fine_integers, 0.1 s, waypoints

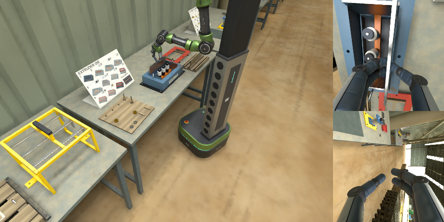R 263 -661 1246, 35 -87 -34, 13 -32 94, 12, tips 0 -15 146, 12 14 147, -12 14 146. L 345 367 1000, -8 -1 -100, 94 33 -8, 2, tips 0 10 145, 12 -9 147, -12 -8 147. Base. Camera -912 1248 1846, 58 -45 -68, -61 -79 1
26305,-66149,124583,18942,3677,2551,1203,0,-1518,14599,1151,1393,14663,-1152,1397,14624,34489,36677,100018,-17848,-25179,852,178,0,1039,14486,1151,-862,14668,-1151,-835,14699,0,0,0

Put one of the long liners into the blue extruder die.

26259,-66228,124552,18940,3723,2642,1195,0,-1523,14504,1151,1293,14688,-1152,1322,14716,34493,36836,99194,-17895,-25240,868,0,0,-1269,13275,1152,1330,13472,-1152,1307,13590,55,-8,4
